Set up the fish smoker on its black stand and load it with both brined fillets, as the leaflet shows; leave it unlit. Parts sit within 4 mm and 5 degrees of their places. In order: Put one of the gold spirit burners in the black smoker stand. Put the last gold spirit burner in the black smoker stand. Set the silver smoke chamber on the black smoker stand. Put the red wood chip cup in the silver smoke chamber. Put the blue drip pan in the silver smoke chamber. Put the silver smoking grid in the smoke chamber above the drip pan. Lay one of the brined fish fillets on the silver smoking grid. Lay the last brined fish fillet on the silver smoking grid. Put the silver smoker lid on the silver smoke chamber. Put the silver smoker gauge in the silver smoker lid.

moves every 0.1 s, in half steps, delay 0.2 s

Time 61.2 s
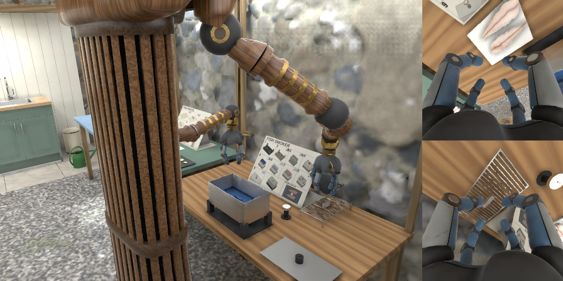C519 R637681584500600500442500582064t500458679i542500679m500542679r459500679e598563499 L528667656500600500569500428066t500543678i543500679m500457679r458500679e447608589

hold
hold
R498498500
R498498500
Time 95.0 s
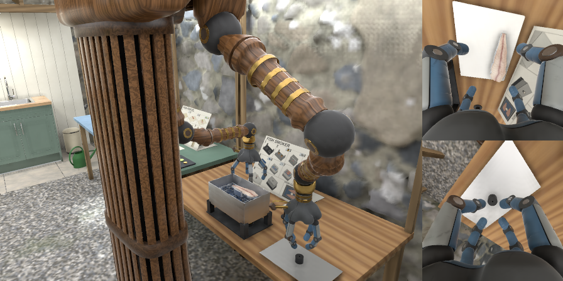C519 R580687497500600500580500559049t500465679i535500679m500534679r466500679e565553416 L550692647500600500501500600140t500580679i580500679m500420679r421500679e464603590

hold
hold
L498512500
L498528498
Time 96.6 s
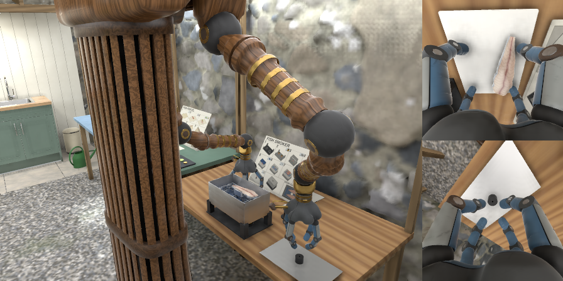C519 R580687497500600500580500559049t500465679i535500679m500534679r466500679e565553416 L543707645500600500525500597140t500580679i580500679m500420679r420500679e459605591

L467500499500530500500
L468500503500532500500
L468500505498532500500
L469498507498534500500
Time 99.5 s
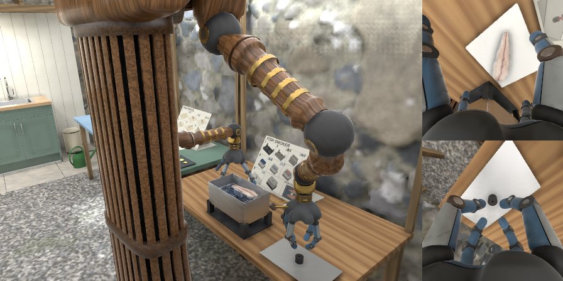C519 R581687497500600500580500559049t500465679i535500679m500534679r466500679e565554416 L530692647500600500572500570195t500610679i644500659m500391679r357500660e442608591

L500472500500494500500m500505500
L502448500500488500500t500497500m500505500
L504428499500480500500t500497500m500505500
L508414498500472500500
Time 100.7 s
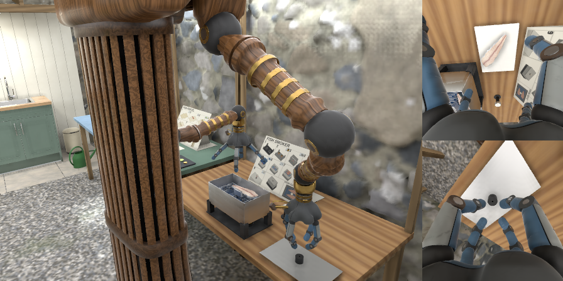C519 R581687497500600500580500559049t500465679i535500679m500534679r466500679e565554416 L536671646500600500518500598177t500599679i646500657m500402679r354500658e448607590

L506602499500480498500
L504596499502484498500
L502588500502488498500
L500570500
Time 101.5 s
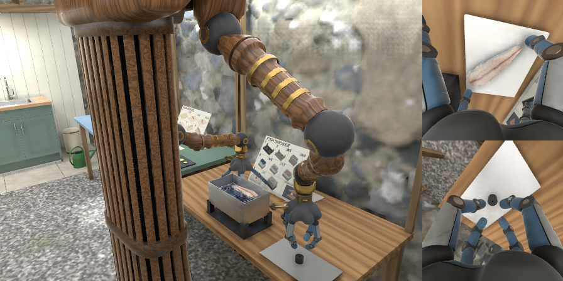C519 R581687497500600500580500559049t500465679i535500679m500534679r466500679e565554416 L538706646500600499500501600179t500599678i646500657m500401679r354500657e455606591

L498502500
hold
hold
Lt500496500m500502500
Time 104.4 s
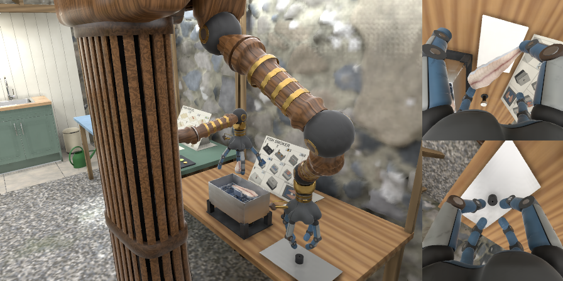C519 R581687497500600500580500559049t500465679i535500679m500534679r466500679e565554416 L537666639502600501493499600150t500587679i616500677m500417679r385500677e444608590

L477472415500476500500
L475486405500472498500
L474494401500472498500
L474494401500472498500e453500510
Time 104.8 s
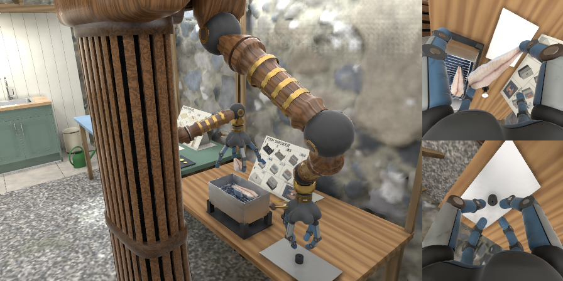C519 R580687497500600500580500559049t500465679i535500679m500534679r466500679e565554416 L533659621503600503475498597150t500587679i616500677m500417679r385500677e433609589

L474494401498472498500e460500513
L473494397498470498500
L472494402499472496500
L475494403499472496500
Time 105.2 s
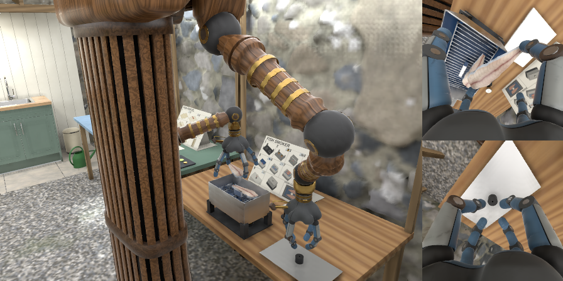C519 R581687497500600500580500559049t500465679i535500679m500534679r466500679e565554416 L527658599504600504454498589150t500587679i616500677m500417679r385500677e423609591

L476498407501474494500
L478506417504478491500
L480520439509484486500
L485532458516490478500
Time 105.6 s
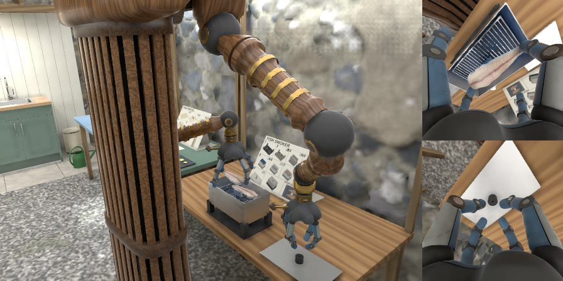C519 R581687497500600500580500559049t500465679i535500679m500534679r466500679e565554416 L523658579508599508437499578150t500587679i616500677m500417679r385500677e416609592

L489540478519494475500
L492540492519498475500
L495532497514502481500
L496520499510502488500
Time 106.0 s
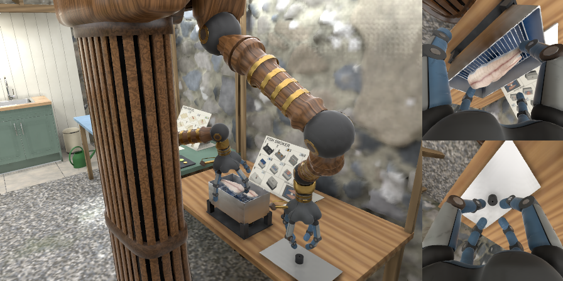C519 R580687497500600500580500559049t500465679i535500679m500534679r466500679e565554416 L521666574524594523432499574150t500587679i616500677m500417679r385500677e408607596

L496510501505500493500
hold
L498498500
hold
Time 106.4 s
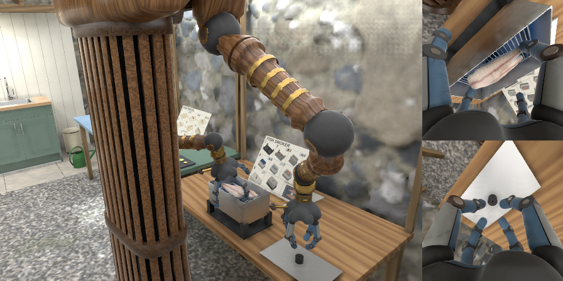C519 R581687497500600500580500559049t500465679i535500679m500534679r466500679e565554416 L521669574530592527433500574150t500587679i616500677m500417679r385500677e405606597

hold
L498504500
L498510500
L500518500e507500505
L500522498
L498524498
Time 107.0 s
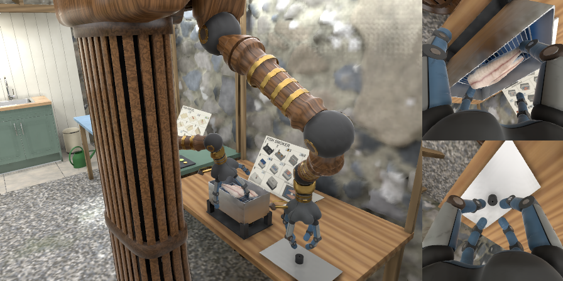C519 R581687497500600500580500559049t500465679i535500679m500534679r466500679e565554416 L522671574530592527433500574150t500587679i616500677m500417679r385500677e406606597

L496522501
L496518501
L496514499m502521500
hold
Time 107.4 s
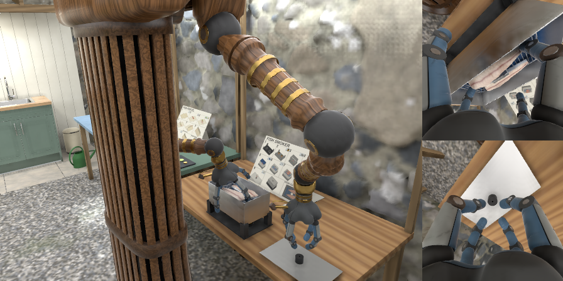C519 R581687497500600500580500559049t500465679i535500679m500534679r466500679e565554416 L522676574530592527433500574150t500587679i616500677m499417679r385500677e406606597

Lt500487500
L498502500t500486500
hold
L498498500
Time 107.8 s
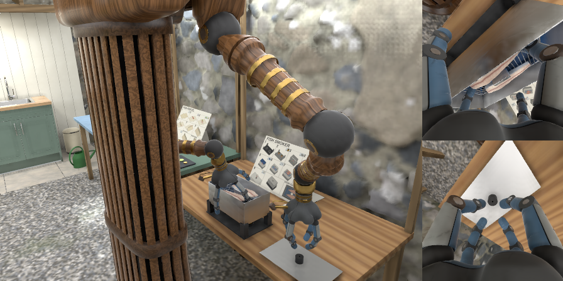C519 R581687497500600500580500559049t500465679i535500679m500534679r466500679e565554416 L522677573530592527433500574149t500587679i616500677m500418679r385500677e406606597

hold
hold
hold
hold
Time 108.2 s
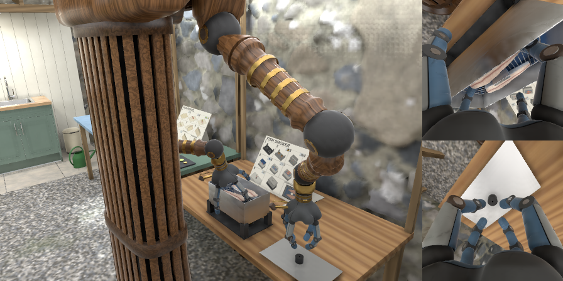C519 R581687497500600500580500559049t500465679i535500679m500534679r466500679e565554416 L522677573530592527433500574149t500587679i616500677m501418679r385500677e406607597

Lm499521500
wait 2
R498500500 Lm500519500
R498508500 Lt500494500m500509500
R496518501 Lt500501500m500499500
R496534501
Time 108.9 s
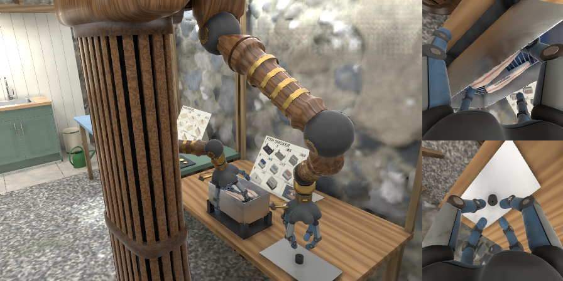C519 R581688497500600500580500559049t500465679i535500679m500534679r466500679e565554416 L522677573530592527433500574148t500586679i616500677m500418679r385500677e406606597

R498548500 Lt500502500m500498500
R498554500 Lt500502500m500498500
R498552500e483536518 Lt500504501i504500498m500496500r496500498
R498542500e480532513 Lt500510501i515500492m500488500r484500492
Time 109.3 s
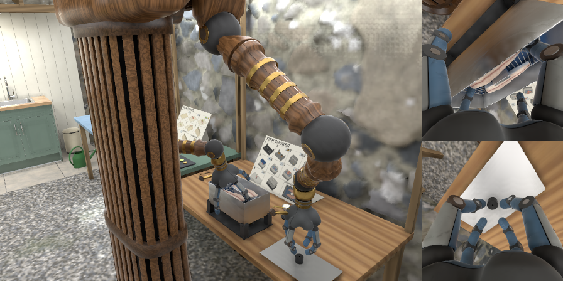C519 R581697497500600500580500559049t500465679i535500679m500534679r466500679e564560420 L522677573530592527433500574154t500589679i616500677m500416679r385500677e406607597

R498530500e486522509 Lt500511500i521500489m500488500r479500489
R498518498e491514506 Lt500508499i520500488m500492499r483500490
R496510501 Lt500502499i515500489r484500489
R498504500 Lt500498500i506500495r489500491
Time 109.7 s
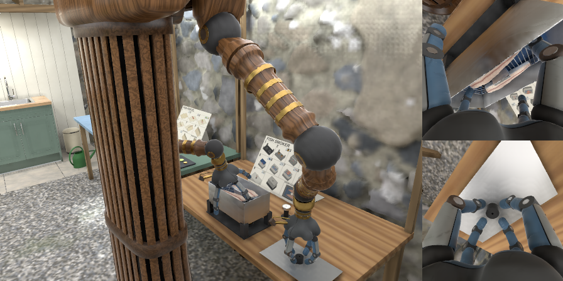C519 R581706497500600500580500559049t500465679i535500679m500534679r466500679e561566423 L522677573530592527433500574175t500600680i633500668m500405679r369500669e406607597

R498500500 Lt500497500i510500491r491500493
Lt500496499
hold
Rt500503500i497500500m500498500r503500500 Lt500498500i505500496
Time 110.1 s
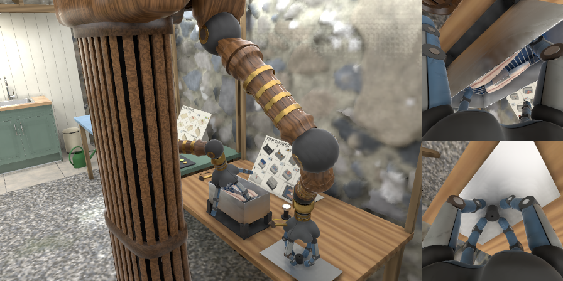C519 R581707497500600500580500559049t500465679i535500679m500534679r466500679e560566423 L522677573530592527433500574174t500598679i641500662m500404678r355500658e406607597

Rt500509500i491500500m500492500r508500500 Li505500496
Rt500513500i488500500m500488500r512500500
Ri488500500m500488500r511500500 Li501500499
Rt500508496i487500494m500488495r513500494 Li501500499
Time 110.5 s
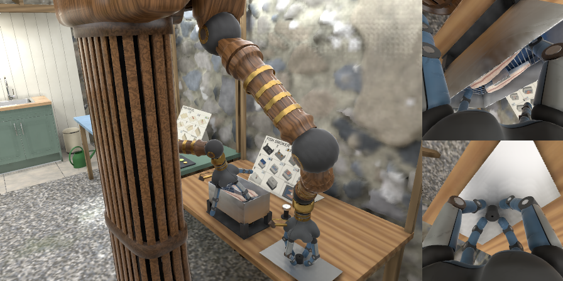C519 R581707497500600500580500559036t500473679i528500679m500529679r472500679e560566423 L522677573530592527433500574172t500596679i646500658m500404678r354500658e406607597

Rt500516490i476500485m500477486r524500485
Rt500524484i466500476m500467476r534500476 Lr500500499
Rt500528481i461500471m500462471r540500471
Rt500528481i461500471m500461471r540499470 Lr499500499
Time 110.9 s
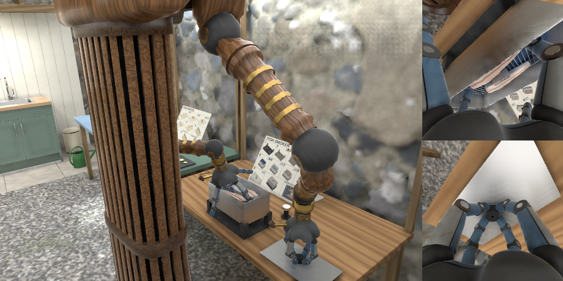C519 R581707497500600500580500559026t500477678i522500678m500523677r477500678e560566423 L522677573530592527433500574173t500596679i645500659m500404678r355500658e406607597

Rt500528481
hold
Rm499462471
hold
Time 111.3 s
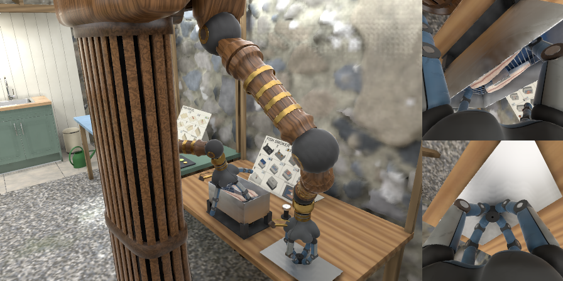C519 R581707497500600500580500559025t500478677i522500677m501522677r478500677e560566423 L522677573530592527433500574173t500596679i645500659m500404678r353500657e406607597

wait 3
R498496500
hold
hold
R498484500 L496492501
R497470503 L496484501
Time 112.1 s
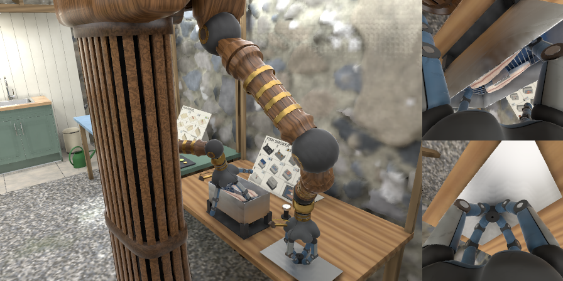C519 R581707497500600500580500559025t500478677i522500677m500522677r478500677e560566423 L522677573530592527433500574173t500596679i645500659m500404678r354500657e406607597

R496452509 L496472501498500502500
R494434520 L498458500497500505500
R491420535e547454498 L500446500490500510500
R487414546e557454506 L499440504483500518500
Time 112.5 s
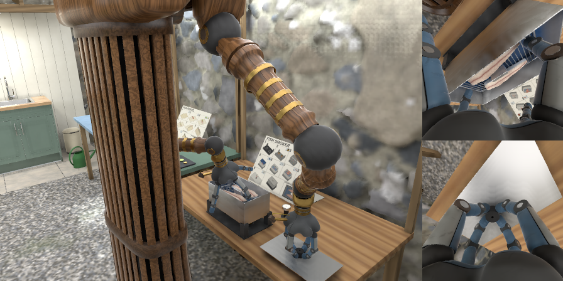C519 R580695500500600500581500559025t500478677i522500677m500522677r477500677e561562420 L522669573527593525433500574172t500596679i645500659m500404678r354500657e406607597

R487414554e539472508 L497444513480500523500
R486414556 L490452521477500526500
R484414557 L476466538480500523500
R482416559 L463482555487500517500
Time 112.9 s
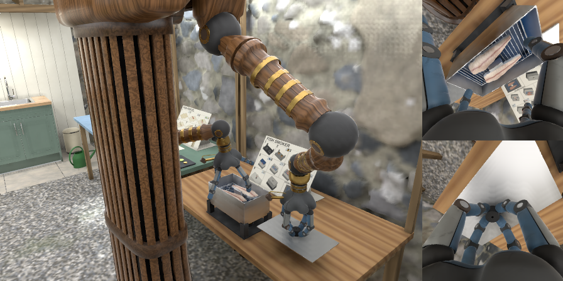C519 R578678510500600500580500559025t500478677i522500677m500522677r477500677e570555421 L521659575513598511433500574172t500596679i645500659m500404678r354500657e412608594

R479422564498500502500 L450496570492500510500
R474432569 L442504580
R470452576 L441508585498498502500
R463468584500502500500 L443510584498498502500e449484519
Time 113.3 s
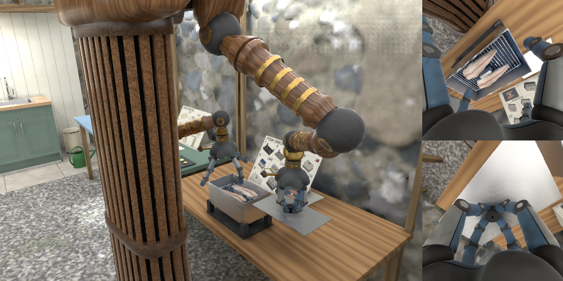C519 R573660526499600499580501559025t500478677i522500677m500522677r477500677e576555427 L509658592505600504433500574173t500596679i645500659m500404678r354500657e405607595

R458482587 L443508584498500502500
R452492588 L443508584498500502500
R443496586498500500500 L443508584
R436496582 L442508582500500502500
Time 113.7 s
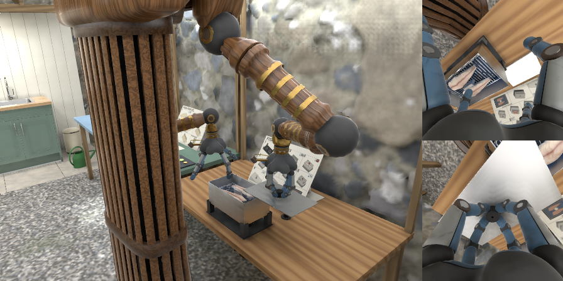C519 R564657546499600499581502559025t500478677i522500677m500522677r477500677e580566443 L497660611503600502433501574173t500596679i645500659m500404678r354500657e393603598

R431496578 L440508583
R426496573 L440510583498500502500
R423496568500502500500 L443510584e473488508
R422496564 L444512582500498502500e477488509
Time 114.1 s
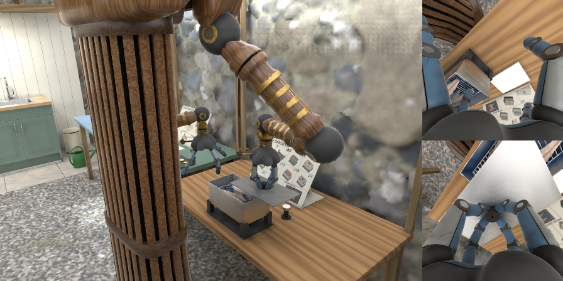C519 R551657561498600498581503559025t500478677i522500677m500522677r477500677e578579462 L486662627502600501433501574173t500596679i645500659m500404678r354500657e384600599

R423498562 L448510573500498502500e483490506
R426502555500500502500 L456508561500500502500
R441506541i462499472m499462472r540499470 L468506542
R458508525 L481502525
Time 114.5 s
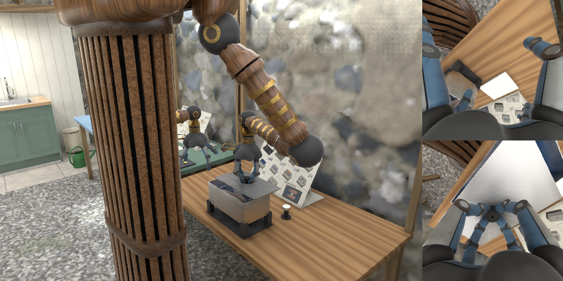C519 R534657575498600497582504558025t500478677i522500677m500522677r477500677e570589479 L475664644501600500433501574173t500596679i645500659m500404678r354500657e380597600

R478508511 L492500510
R491506504
R498504498
hold
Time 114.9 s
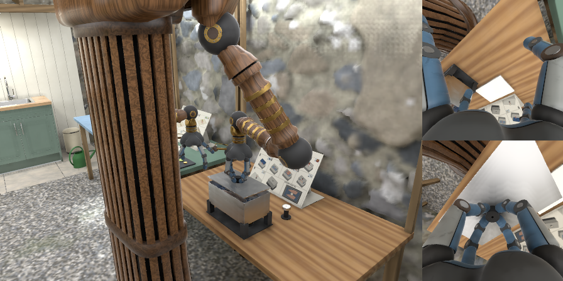C519 R528660579498600497582504558025t500478677i522500677m500522677r478500677e566592484 L472665648500600500433500574173t500596679i645500659m500404678r354500657e379597600

hold
hold
hold
hold
L499498496
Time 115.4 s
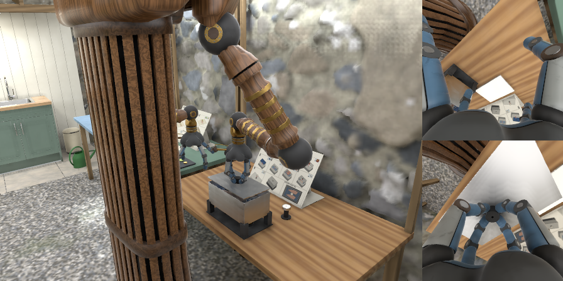C519 R528660579497600497582504558025t500478677i522500677m500522677r478500677e566592483 L472665648500600500433500574173t500596679i645500659m500404678r354500657e379597600

R501498496 L501498494
hold
hold
hold
R500500498
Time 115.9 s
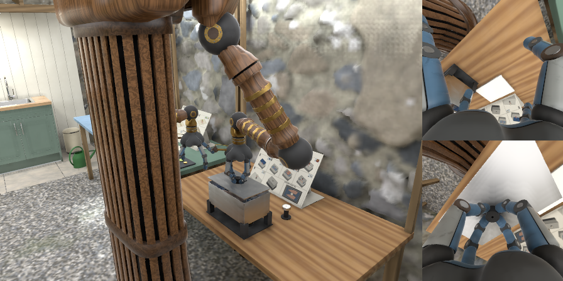C519 R528660579497600497582504558025t500478677i522500677m500522677r478500677e567592483 L473665647500600500433500574173t500596679i645500659m500404678r354500657e379597600

R500506498
R499508496500498500500
R499508496 L500500498
R500508498
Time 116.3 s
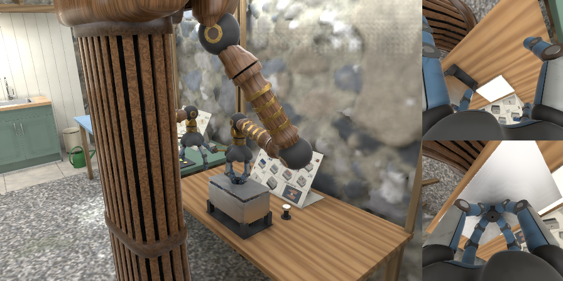C519 R528662579497600497581504558025t500478677i522500677m500522677r478500677e567592483 L473665647500600500433500574173t500596679i645500659m500404678r354500657e379597600

R500506500
R500504500i462498472m498462472r541498469
hold
R502500500
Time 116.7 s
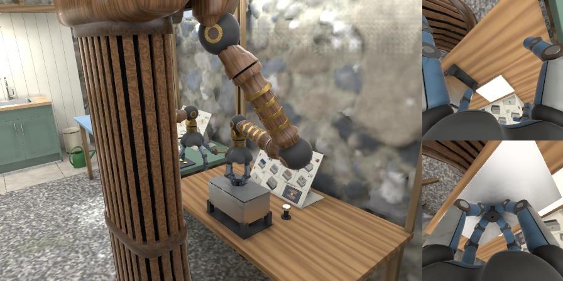C519 R528664579497600497581504558025t500478677i522500677m500522677r478500677e566592483 L473665647500600500433500574173t500596679i645500659m500404678r354500657e379597600

R502502500
R500506498502500500500
R497508495503500495500
R497506495505500495500
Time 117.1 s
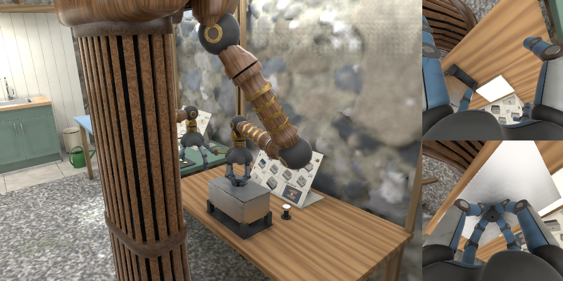C519 R529665579498600498581503558025t500478677i522500677m500522677r478500677e566592483 L473665647500600500433500574173t500596679i645500659m500404678r354500657e379597600

R497506495
R502498498497500505500
hold
hold
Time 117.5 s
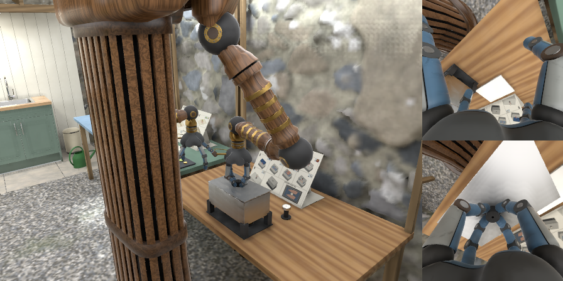C519 R529665579499600498581502559025t500478677i522500677m500522677r478500677e567592483 L473665647500600500433500574173t500596679i645500659m500404678r354500657e379597600

hold
hold
hold
R500494498500500502500
R500490498
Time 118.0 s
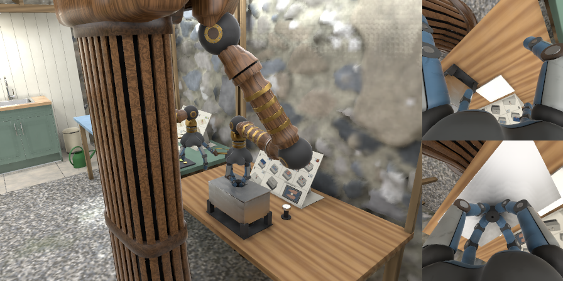C519 R529665579498600498581503559025t500478677i522500677m500522677r478500677e566592483 L473665647500600500433500574173t500596679i645500659m500404678r354500657e379597600

R500484498500500502500
R498480498501500504500
R498482498501500506500
R497486497501500506500
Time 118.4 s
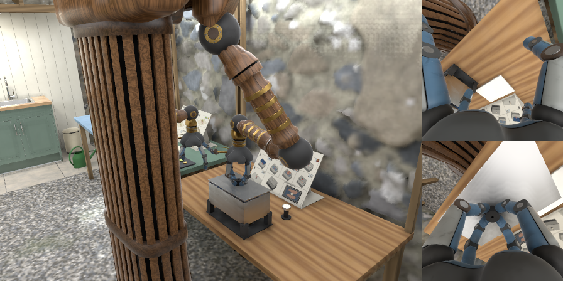C519 R529662579496600498581504559025t500478677i522500677m500522677r478500677e567592483 L473665647500600500433500574173t500596679i645500659m500404678r354500657e379597600

R497492497
hold
hold
R500500498
R498504498500500498500
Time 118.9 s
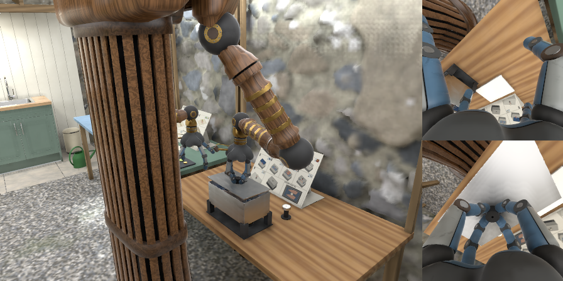C519 R528661579494600498581506559025t500478677i522500677m500522677r478500677e567591482 L473665647500600500433500574173t500596679i645500659m500404678r354500657e379597600

R498508498499500496500
R498510498501498496500
R500508498
R502504498
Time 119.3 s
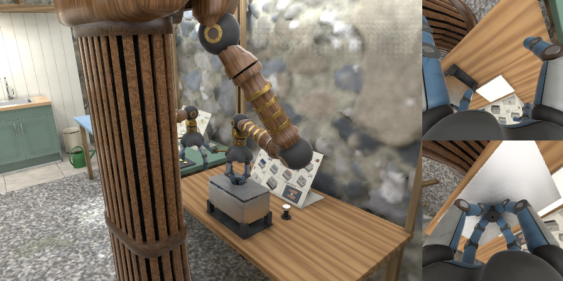C519 R528663579496600498580504559025t500478677i522500677m500522677r478500677e567592483 L473665647500600500433500574173t500596679i645500659m500404678r354500657e379597600

R502502498
R502502500
R500502500
R500502500
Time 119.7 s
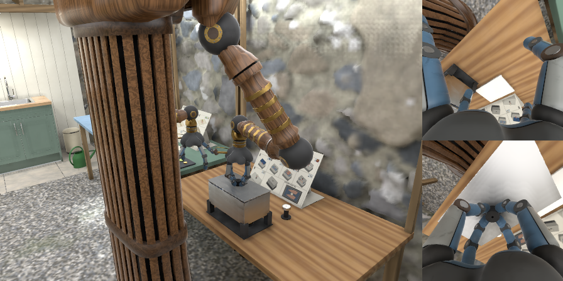C519 R529664579496600498580504559025t500478677i522500677m500522677r478500677e567592483 L473665647500600500433500574173t500596679i645500659m500404678r354500657e379597600

R500504498502502498500
R497506497503502495500
R495504495503500495500
hold
